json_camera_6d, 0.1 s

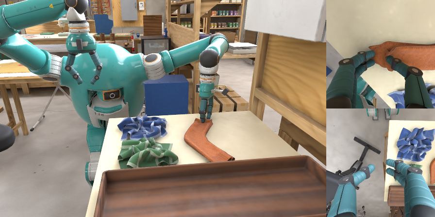R -254 -97 772, 1 92 39, 98 -8 16, 24, tips 0 -22 145, 12 20 146, -12 20 146. L 167 36 941, -1 94 34, -40 31 -86, 25, tips 0 22 145, 12 -21 147, -12 -21 146. Base. Camera 1219, -1 -92 -39
{"right": {"position": [-0.254, -0.097, 0.772], "rotation": [-0.177, -0.380, 0.908, 0.984, -0.079, 0.159], "gripper": 0.024, "thumb": [0.000, -0.022, 0.145], "index": [0.012, 0.020, 0.146], "middle": [-0.012, 0.020, 0.146]}, "left": {"position": [0.167, 0.036, 0.941], "rotation": [0.915, 0.150, -0.375, -0.403, 0.308, -0.862], "gripper": 0.025, "thumb": [0.000, 0.022, 0.145], "index": [0.012, -0.021, 0.147], "middle": [-0.012, -0.021, 0.146]}, "base": [0.000, 0.000, 0.000]}

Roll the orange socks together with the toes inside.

{"right": {"position": [-0.253, -0.097, 0.772], "rotation": [-0.177, -0.381, 0.908, 0.984, -0.079, 0.159], "gripper": 0.025, "thumb": [0.000, -0.022, 0.145], "index": [0.012, 0.020, 0.146], "middle": [-0.012, 0.020, 0.146]}, "left": {"position": [0.167, 0.039, 0.943], "rotation": [0.915, 0.152, -0.373, -0.403, 0.310, -0.861], "gripper": 0.016, "thumb": [0.000, 0.016, 0.146], "index": [0.012, -0.016, 0.147], "middle": [-0.012, -0.016, 0.146]}, "base": [0.000, 0.000, 0.000]}
